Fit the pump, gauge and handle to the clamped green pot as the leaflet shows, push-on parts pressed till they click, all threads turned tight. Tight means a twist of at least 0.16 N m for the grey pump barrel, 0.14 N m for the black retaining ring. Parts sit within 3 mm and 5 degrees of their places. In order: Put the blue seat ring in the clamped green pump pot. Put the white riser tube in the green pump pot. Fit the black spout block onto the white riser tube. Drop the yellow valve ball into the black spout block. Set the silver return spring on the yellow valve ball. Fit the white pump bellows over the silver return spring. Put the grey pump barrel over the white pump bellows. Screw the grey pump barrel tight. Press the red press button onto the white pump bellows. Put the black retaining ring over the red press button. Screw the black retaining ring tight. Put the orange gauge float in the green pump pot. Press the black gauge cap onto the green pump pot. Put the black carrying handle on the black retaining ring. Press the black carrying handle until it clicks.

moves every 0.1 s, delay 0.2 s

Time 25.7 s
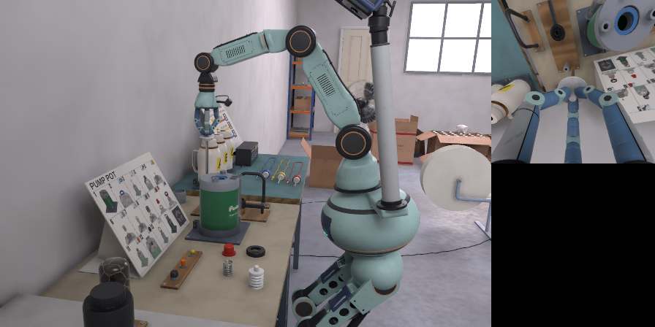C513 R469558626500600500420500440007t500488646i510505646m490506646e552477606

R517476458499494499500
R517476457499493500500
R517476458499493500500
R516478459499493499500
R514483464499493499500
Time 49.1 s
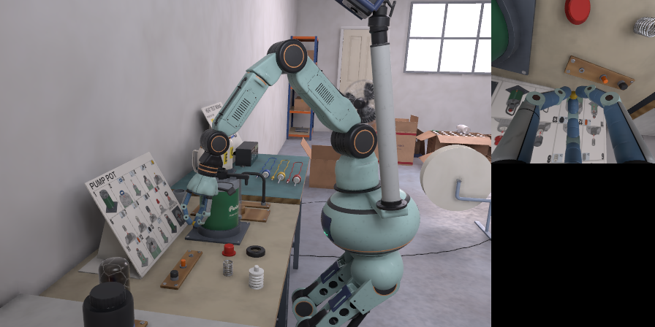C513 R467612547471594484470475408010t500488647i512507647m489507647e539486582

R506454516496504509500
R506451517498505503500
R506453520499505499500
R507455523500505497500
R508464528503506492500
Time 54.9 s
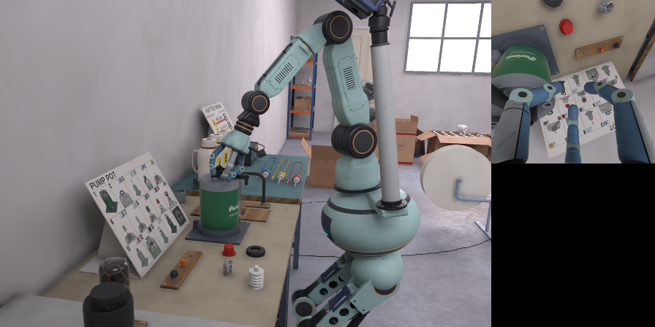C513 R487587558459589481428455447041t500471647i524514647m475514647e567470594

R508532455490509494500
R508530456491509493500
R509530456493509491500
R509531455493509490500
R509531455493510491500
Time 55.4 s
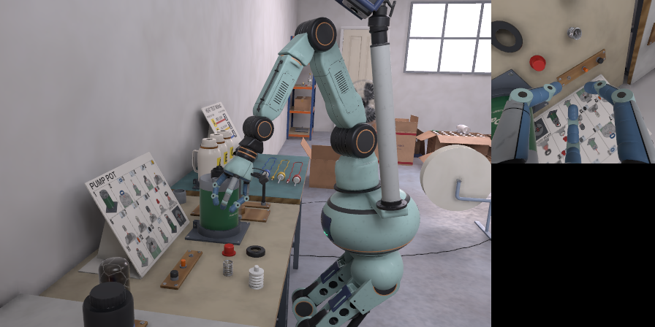C513 R490603536464589471416455468041t500471647i525514647m475514647e552478582

R508530460493510494500
R508531466493509496500
R506528477
R503521489
R502512496499500500500
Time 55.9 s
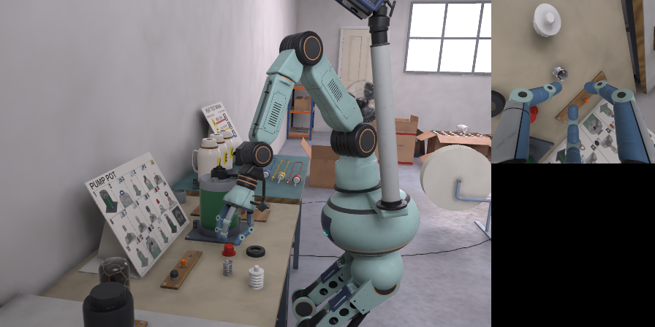C513 R493620516469589467408463489041t500471647i525514647m475514647e542490567

R500504499
hold
hold
hold
R501508501
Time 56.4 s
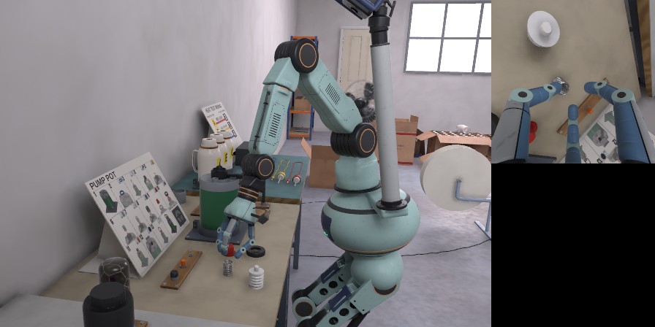C513 R493624514469589466408463489041t500471647i525514647m475514647e540492566

R502516502
R501521501
R501522501
R500519500
R500513500
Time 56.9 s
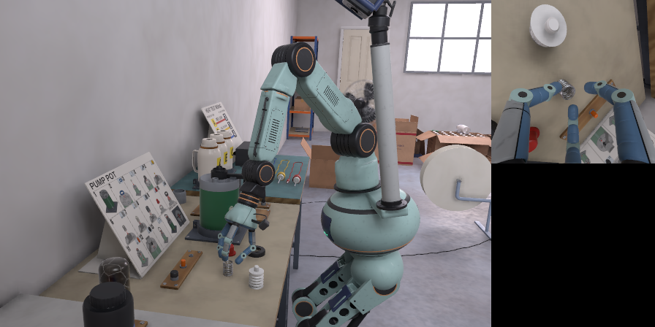C513 R493631514469589466408463489041t500471647i525514647m475514647e536497562

R500507500
hold
hold
Rt500506500i496498500m504498500
hold
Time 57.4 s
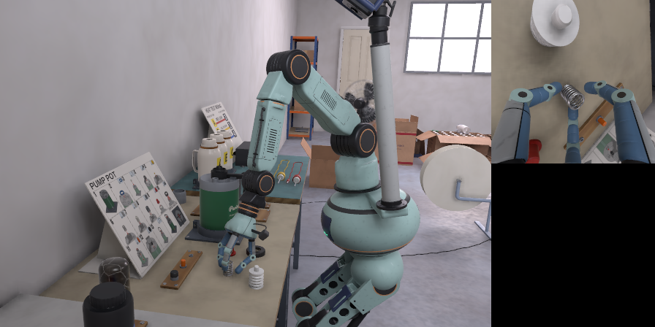C513 R494636515469589466408463489041t500471647i525514647m475514647e534500561

Rt500506500i496498500m504498500
Rt500506500i496497500m504497500
Rt500505500i496497500m504497500
Rt500506500i496497500m505497500
Rt500503499i497499499m503498499
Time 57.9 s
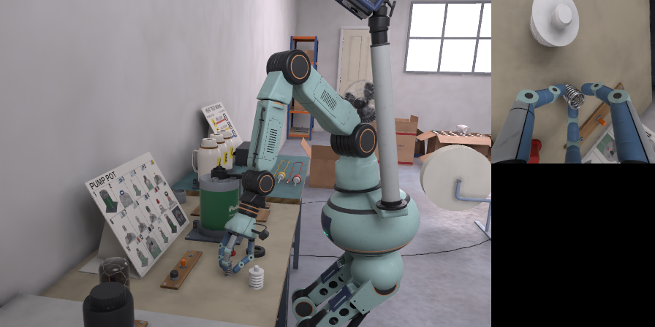C513 R494636515469589466408463489028t500480647i520511647m480512647e534500561

Rt500505497i493497496m507496496
Rt500505497i492496496m508495496
Ri494497497m508495496
hold
Ri494498498
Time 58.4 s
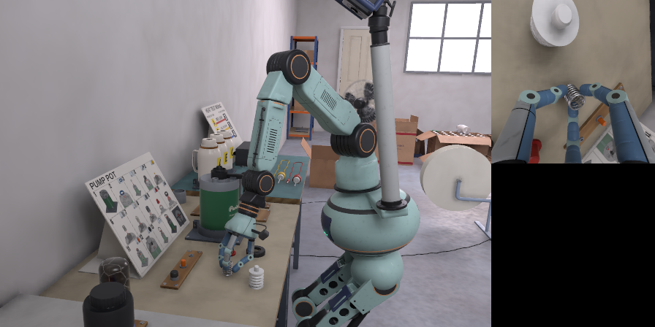C513 R494636515469589466408463489025t500482647i518510646m481511647e534500561

Rm507496497
R500498500
R500490501
R500480503
R498470512500503500500
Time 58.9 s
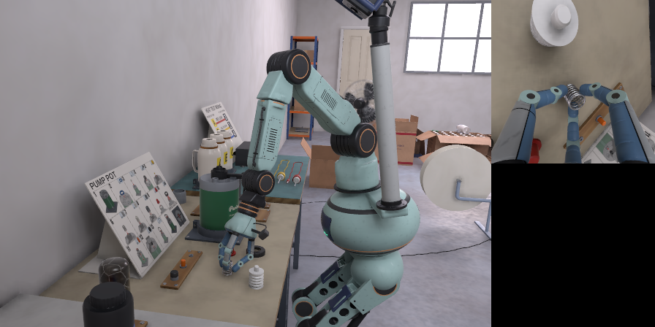C513 R493634515469589466408463489025t500482647i518510646m481511647e535498562

R496463523499507500500
R495461531498510500500
R494461535498511500500
R493462536499511499500i494499498m507495497
R493463536499511499500
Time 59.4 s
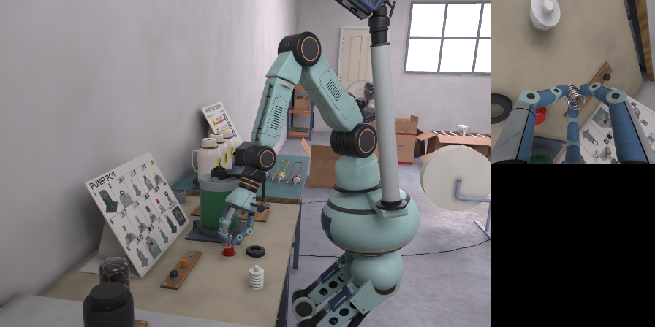C513 R492615527464588468407463503025t500482647i518510646m481511647e546484575

R493462538499511499500
R492462538500511499500
R492462538500512498500
R492464538501513498500
R492465539501513499500
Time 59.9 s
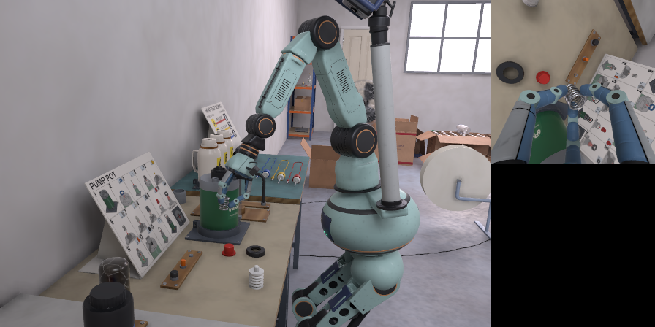C513 R489594547460588474409465523025t500482647i518510646m481511647e563472590

R492465539501513499500
R491467542501515498500
R490470544501516497500
R490474546501516496500
R490478546502516496500
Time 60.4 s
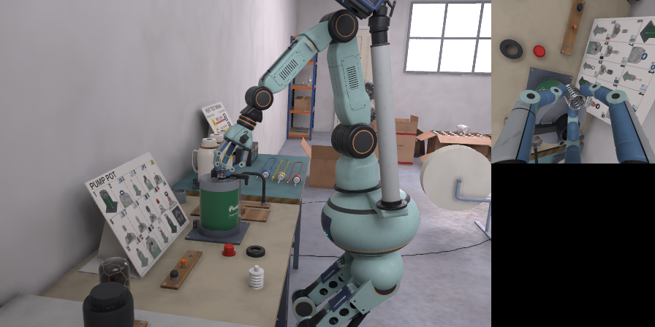C513 R486576569458589486417468545025t500482647i518510646m480511647e578467598

R492486540502514496500
R494495531501512497500
R495506519501507499500
R498514509501503499500
R499511503
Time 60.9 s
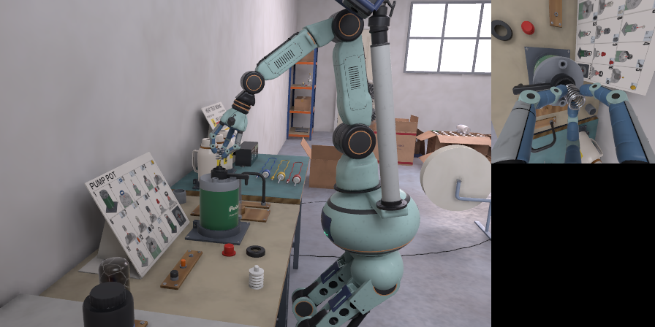C513 R483571588461592496427472563025t500482647i518510646m480511647e581467599

hold
hold
hold
hold
hold
R499501500500500497500i495499498m508496496
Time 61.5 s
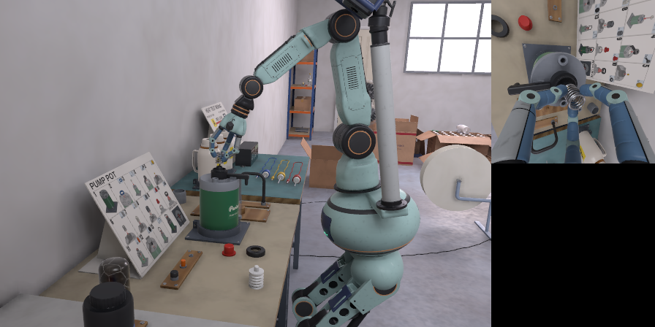C513 R483574589461592497428472563025t500482647i518510646m480511647e579467599

R499503500500500495500
R499503500500500494500
R499503500500500495500
R499504501500500497500
R499504501
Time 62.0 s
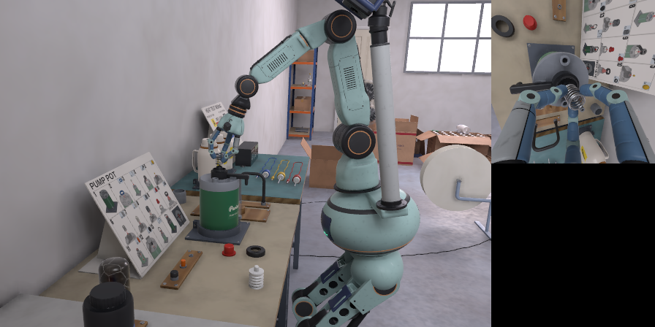C513 R483575589469595496426478563025t500482646i518510646m481511646e575468598

R500504500
R501504500
R500505500
R500506500
R500498500t500503499i496500499m506496498
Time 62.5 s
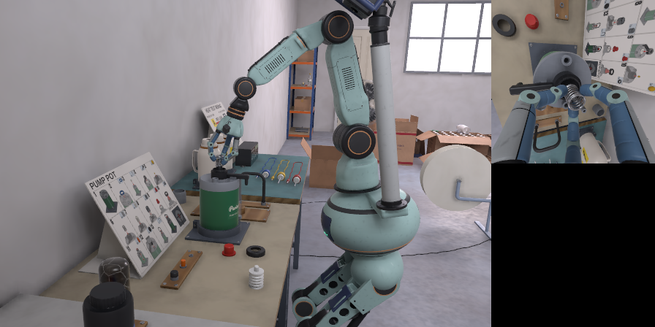C513 R483577589469595496426478563025t500482646i518511646m481511646e573468598

R500495500
hold
Rm508495497
hold
hold
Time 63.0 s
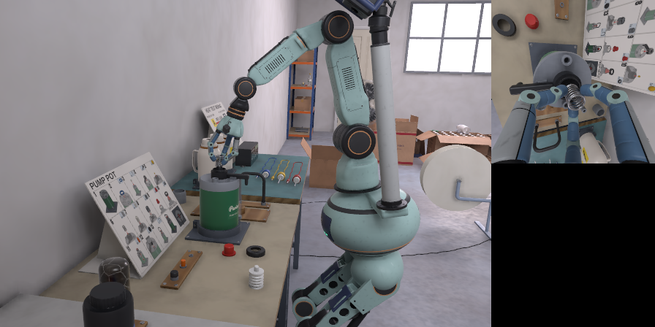C513 R483577589469595496426478563025t500482646i518511646m481511646e573468598

Rt500502499i497499499m505497498
R500498500500500499500
R500497500499500498500m506496498
R500498499499500497500m506496497
R500500499499500496500
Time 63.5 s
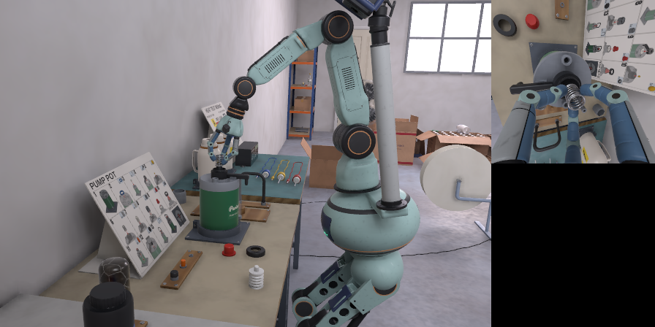C513 R483576589471595496425480563025t500481647i518511646m481511646e573468598

R500502499499500497500
R500502500
R500503500
R500504500
R500506500
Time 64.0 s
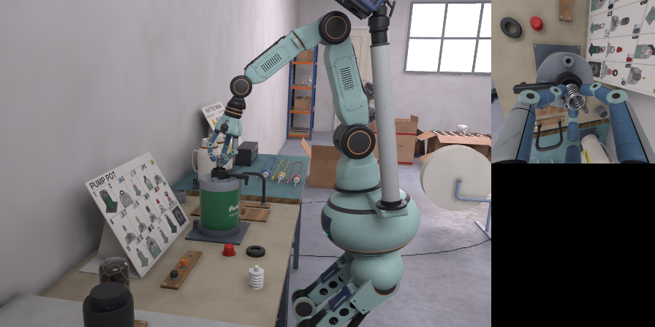C513 R483577589474596494425484564025t500481647i518511646m482511646e571469598

R500506500
R500505500t500504498m503498499
R500504499
hold
Ri496497498m503497499
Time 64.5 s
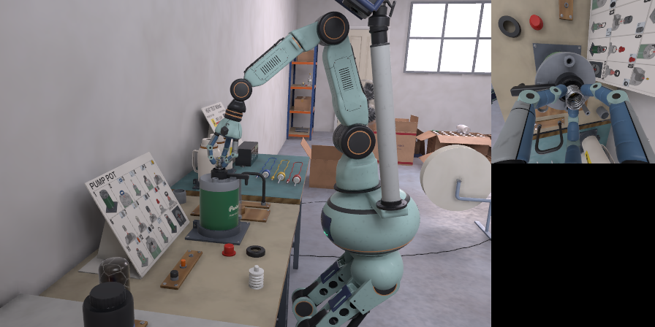C513 R483579589474596494425483564024t500481646i518512646m483511645e570469598

Rt500504499i495496498m504496499
hold
Rt500503499i497498499m503497499
Rt500500499i499500500m501500500
R500501500t500498500i502501500m499501500
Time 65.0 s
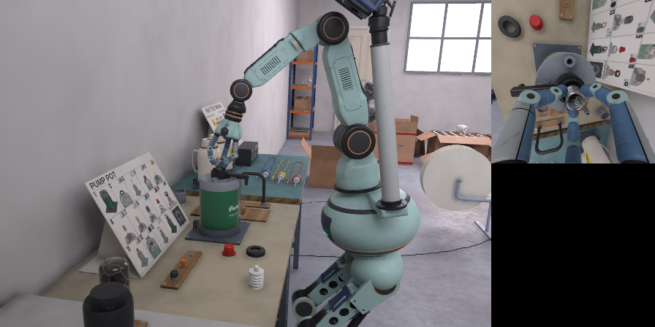C513 R483579589474596495425483564024t500482646i518512646m482511646e570469598

Rt500496500i504502500m497502500
Rt500495500i504502500m496502500
hold
Rt500497500m499500500
Rt500497500i501500500
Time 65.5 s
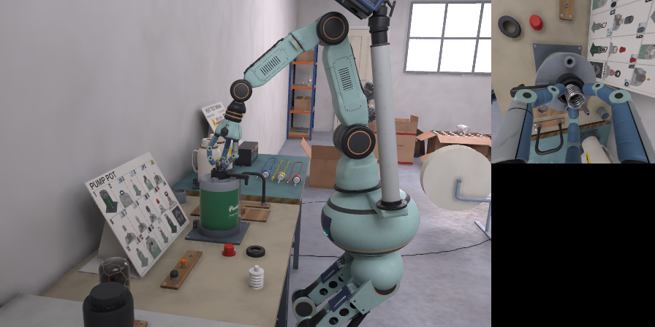C513 R483580589474596494425484564034t500476646i522514647m478513646e570469598

R500496500m499500500
R500487500i501499500
R501478498t500491501i508504500m491504501
R503472492500498500500i508504500
R507476483499494502500t500493500
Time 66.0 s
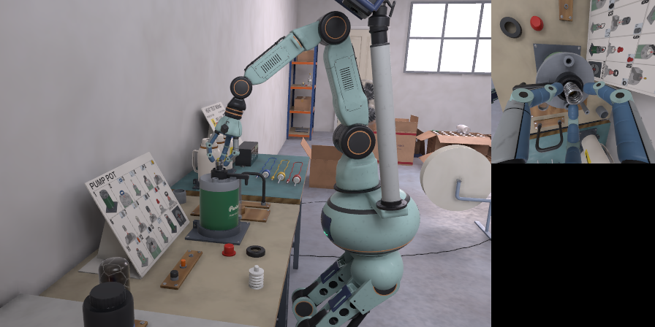C513 R483574589474596494425483564040t500472646i524514647m476514646e573468598

R512488469498489507500
R516502459498485510500m499501500
R518514455498484511500
R517522456497484509500
R517526456497484506500
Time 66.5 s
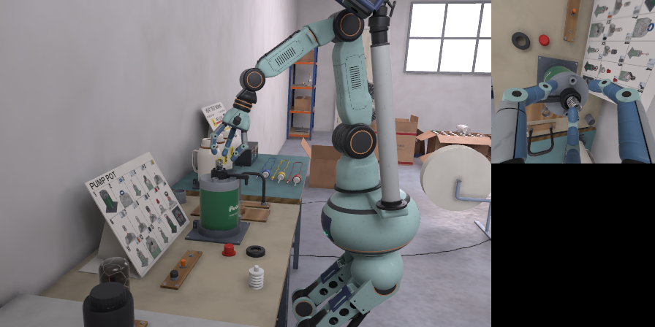C513 R489571571464592487416474547055t500465646i531518647m469517647e582466599

R517527456498484504500
R517527456499484502500
R517527456500484501500
R517528456500484501500
R517528455499484502500
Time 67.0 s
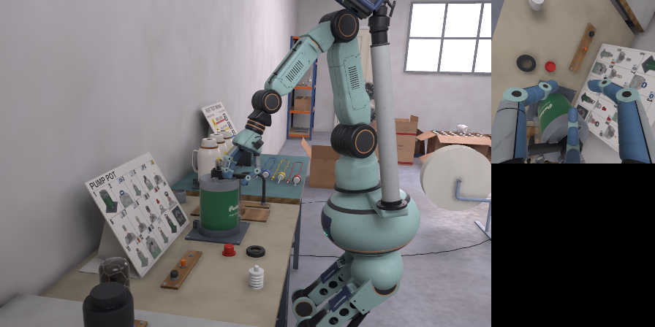C513 R497584547463589474408468521055t500465646i531518647m469518647e574468595

R517528455499485502500
R517527456500486501500
R517527454500485500500
R517527454501485500500
R518527454501486500500
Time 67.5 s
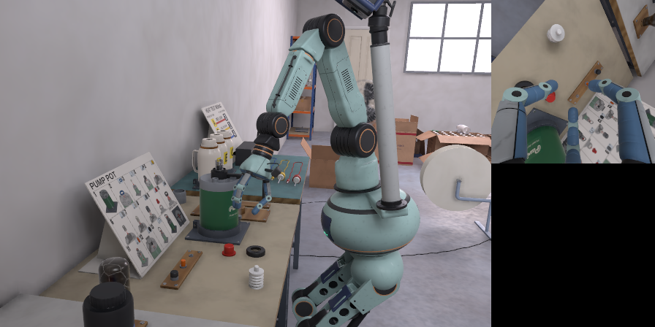C513 R504599523470589465406466495055t500465646i531518647m469518647e560474582

R518528455501487500500
R517529459500488501500
R513527468500491501500
R509525481500495501500
R505520492
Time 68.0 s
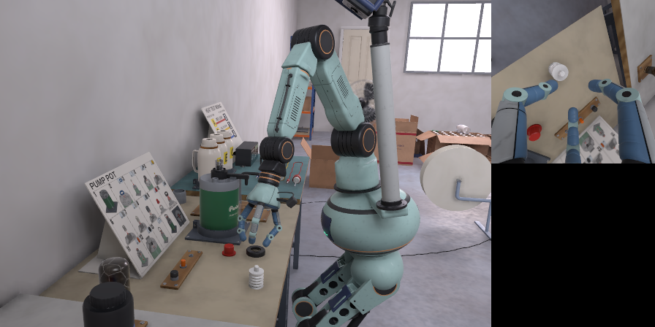C513 R511614502477589461410466473055t500465646i531518647m469518647e551484565

R502510497
hold
hold
hold
hold
R501507502
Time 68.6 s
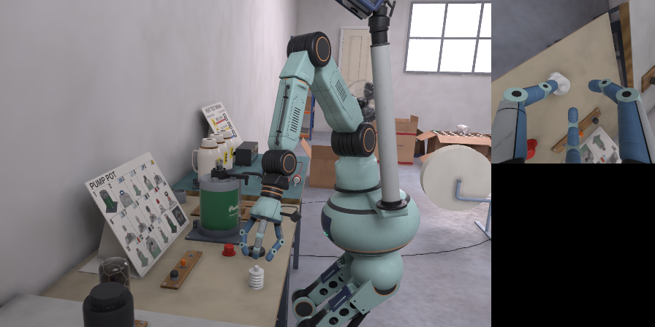C513 R513619500478589461411465472055t500465646i531518647m469518647e549488561

R501515503
R501521501
R500522500
R500522500
R500521501
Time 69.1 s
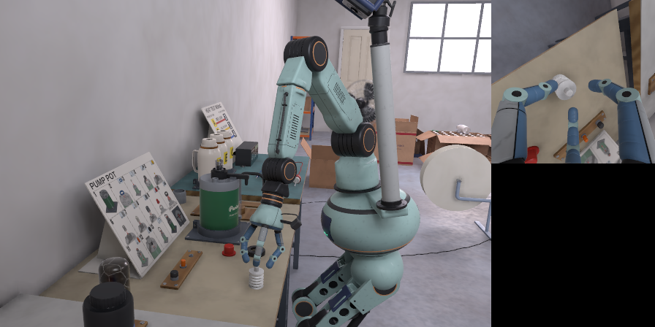C513 R513627500478589461411465472055t500465646i531518647m469518647e545492557

R500517501
R500512500
R501507500
hold
hold
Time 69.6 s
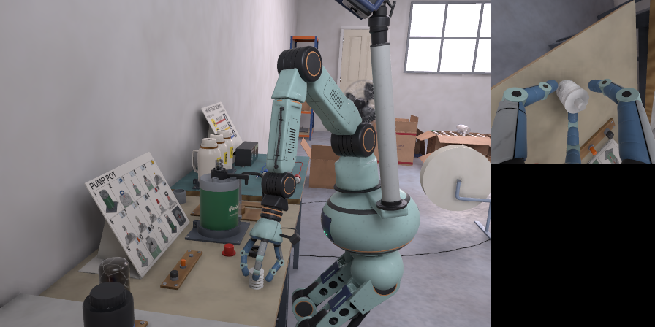C513 R513635500478589461411465472055t500465646i531518647m469518647e541498553

Rt500505500i495497500m505497500
hold
Rt500505500m505497500
Rt500505500i495497500m505497500
Rt500504500i495497500m505497500
Rt500504500i495497500m505497500
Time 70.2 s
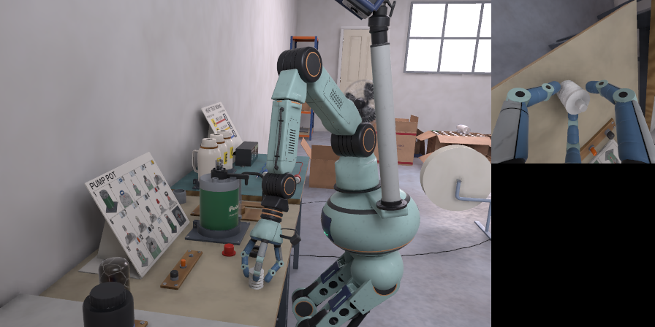C513 R513635500478589461411465472044t500470646i526515647m474515647e541498553

Rt500501500i498499499m503499499
Rt500504498i494496497m507496497
Rt500507498i491495496m509494496
hold
Rt500506498
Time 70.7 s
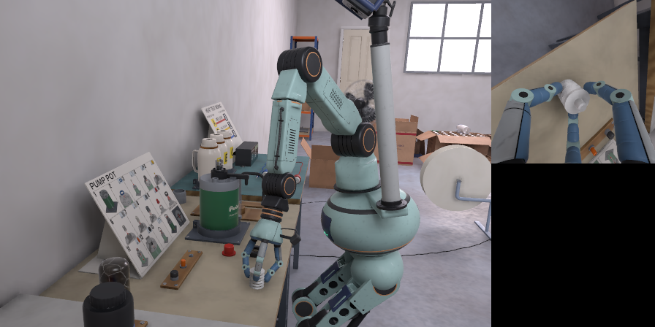C513 R513635500478589461411465472037t500473646i523513646m478513647e541498553

Ri493496498
hold
R499499500t500506498
R499491500
R499481502
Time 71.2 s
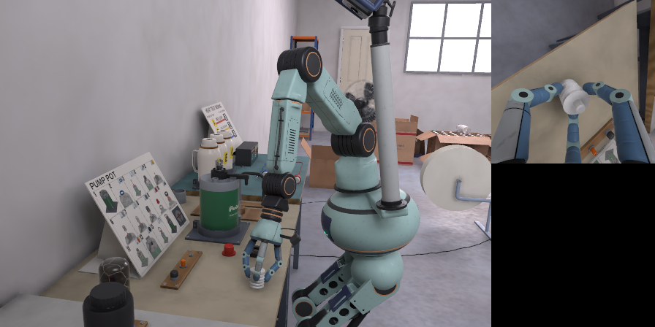C513 R513635500478589461411465472036t500473646i522513646m478513647e541498553

R496471512500503500500
R492466522500506500500
R489465529499508500500
R486465534499509500500
R486466536499510500500m507494497
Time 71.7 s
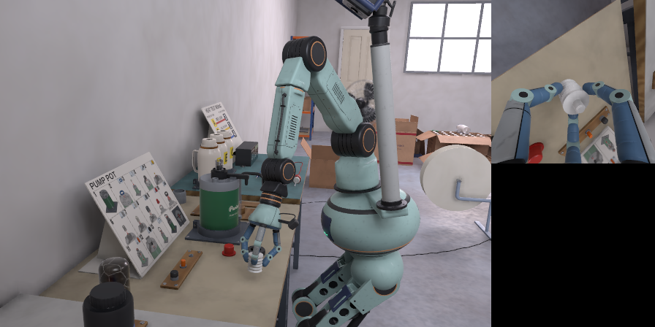C513 R511622507475589462409465477036t500473646i522513646m478513647e548486565

R486466536499510501500
R486467535500510500500
R485467536501510499500
R484466537501511499500
R485467537501511499500
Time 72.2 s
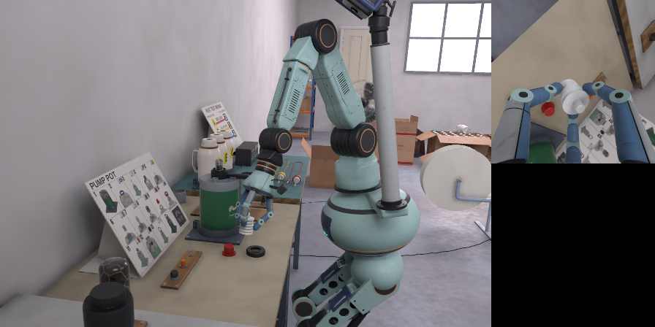C513 R504603526468588465407464495036t500473646i522513646m477513647e560474583

R484466538501511499500
R484466537501512499500
R484467537501512500500
R485469538502512500500
R484470540502513499500
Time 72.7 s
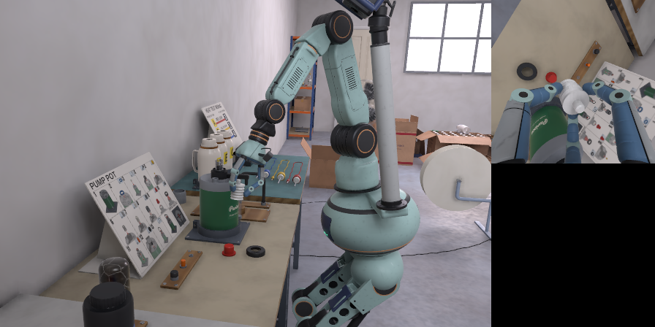C513 R497584546463589473407466515036t500473646i522513646m477513647e575468596

R483472541502514499500
R482476542502515499500
R482479544502515497500i495496498m507493497
R481481544503515496500
R481484542503514496500
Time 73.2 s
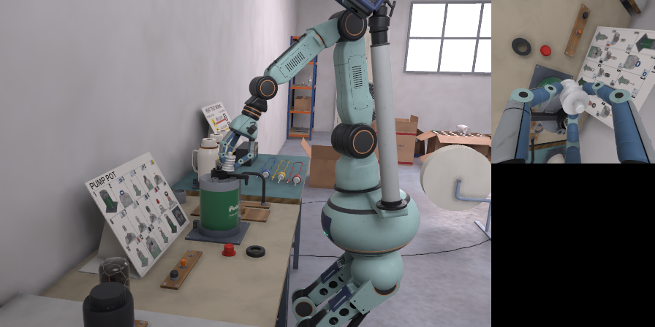C513 R490570569460590485413467537036t500473646i522513646m477512647e585466600

R484490538503513496500
R488498529502510497500
R492508517502506499500
R496514508501503500500
R498511503
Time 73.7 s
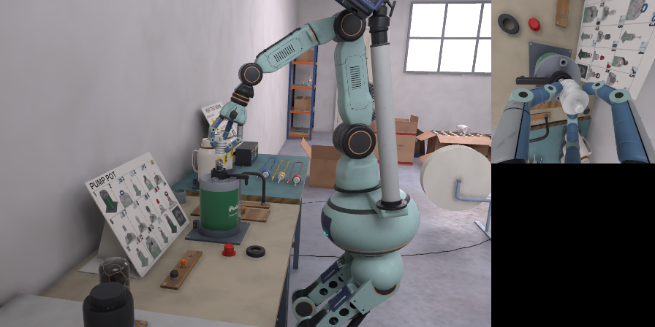C513 R483565588464593496421472554036t500473647i522512646m477512647e582466599

hold
hold
hold
hold
R500501500501500500500
R500504500501500499500
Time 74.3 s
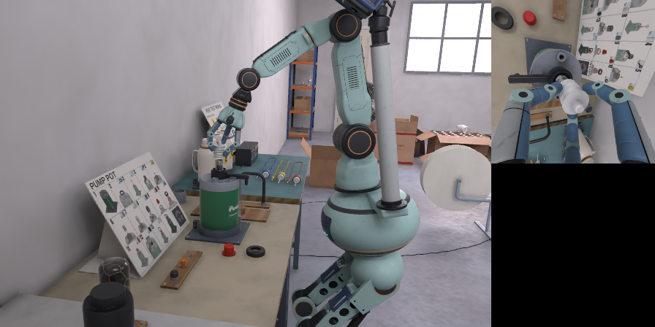C513 R482568590464593497422471555036t500473647i522512646m477512647e580467599

R500505500501500498500
R499505500
R500506500t500508497i496496498
R500506500
R500505500
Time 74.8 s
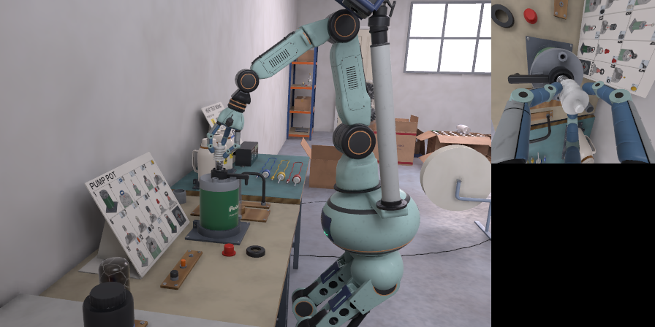C513 R482570590465594498421472555036t500473647i522512646m477512647e578467599

R500505500
R500505500
R500505500
R500506500
R500506500
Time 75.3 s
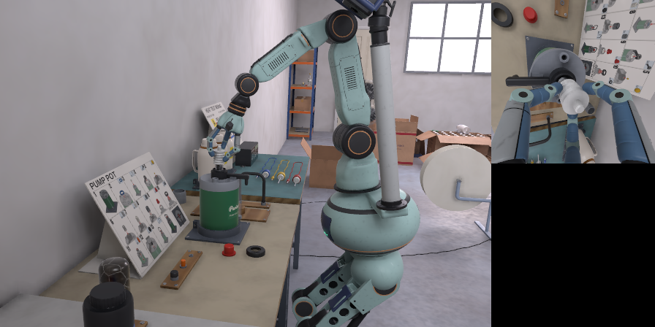C513 R482573590465594498421472555036t500473646i522512646m477512647e576467599

R500506500
R500505500
R500505500
R500505500
R500504500
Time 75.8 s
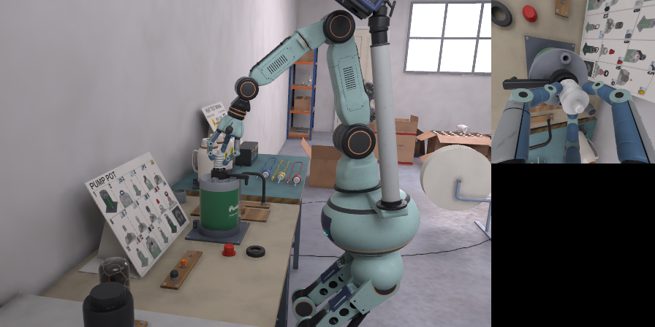C513 R482576590465594498421472555036t500473646i522512646m477512647e574468598

R500503500
R500503500
R500503500
R500503500
R500503500t500506498i497498499m506494497
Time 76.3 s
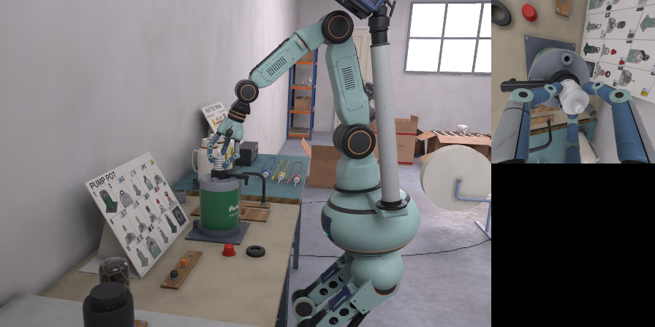C513 R482578590465594498421472555036t500473646i522512646m477512647e573468598

R499504500t500507498i496498499
R499504500m507494497
R499499500i497498499
Rt500507497
hold
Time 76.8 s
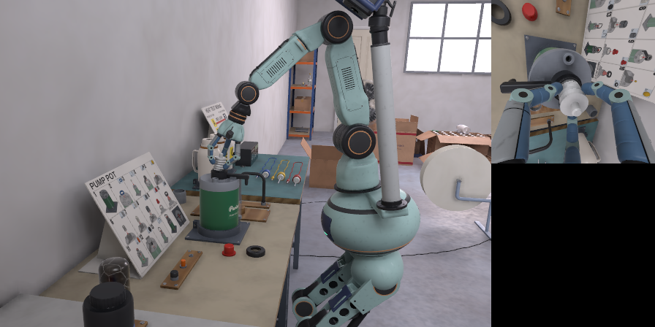C513 R482579590465594498421472555035t500473646i521511646m477512646e573468598

hold
hold
hold
Rt500505499i499500500m505496498
R499499499
R499498499501500499500
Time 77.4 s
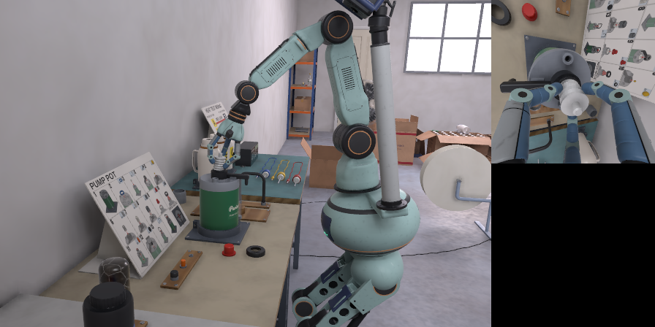C513 R482579590465594498421472555036t500473646i522511646m477512646e573468598

R499498500502500496500
R498499500502500494500
R498500499502500494500
R499500499502500495500
R499501500501500497500
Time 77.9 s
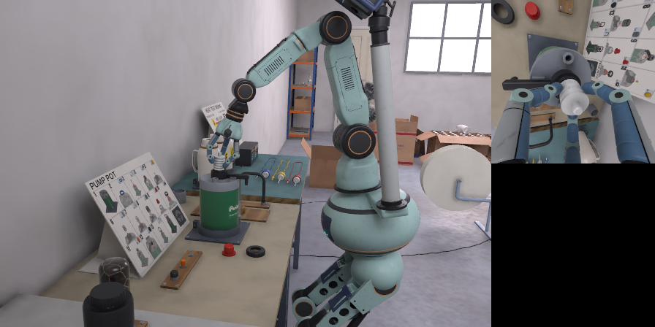C513 R482578590472596500420476554036t500473646i522512647m477512646e570469598

R500502500
R500502500
R499503500
R499504500
R499504499t500506498i497498499m506495498
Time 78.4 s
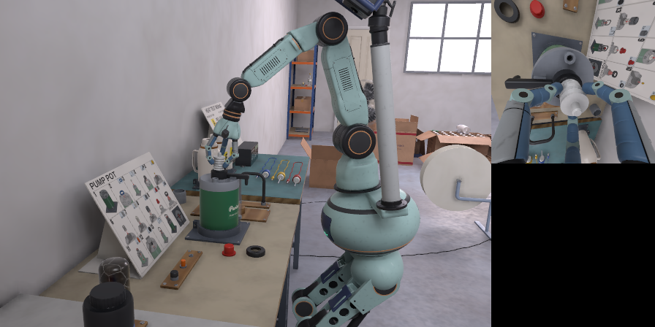C513 R482579590475597501419478554036t500473646i522512647m477512646e568469598

R499500500t500507497i496498498m507495497
R499499500
Rt500506498
Rm507494497
hold
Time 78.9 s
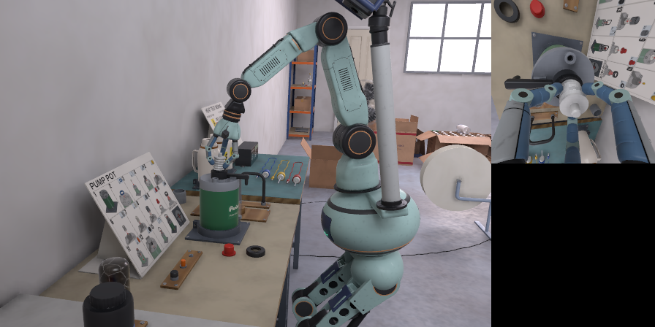C513 R482579590475597501419479554035t500474646i521512646m477512646e568469598

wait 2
R499499500
R499498499500500499500
R499498499501500497500
R499499500501500495500
R499500500501500495500i499499500m506496498
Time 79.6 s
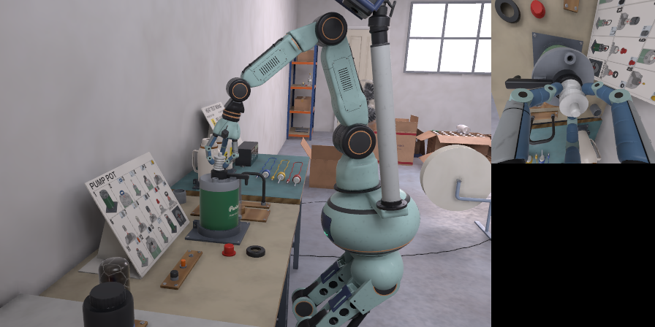C513 R482579589477597502418480554035t500473646i521512646m477511646e568470597

R499500500501500496500t500505498
R500501500501500497500m505496498
R500502500
R500503500
R500503500
